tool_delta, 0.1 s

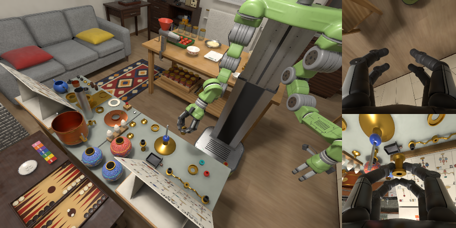R 124 646 512, -45 81 -37, 62 -1 -78, 12, tips 18 -14 146, 18 14 146, -18 7 143, -18 -6 143. L 710 700 325, 0 100 0, 92 0 39, 42, tips 18 29 146, 18 -29 147, -18 -29 147, -18 29 147. Base. Camera 883, 7 72 69, 100 -10 0

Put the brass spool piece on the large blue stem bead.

R467453500507500510488t500508496i500488495m500496497r500505498 L500500500500500500501t500500500i500500500m500500500r500500500 B500500500
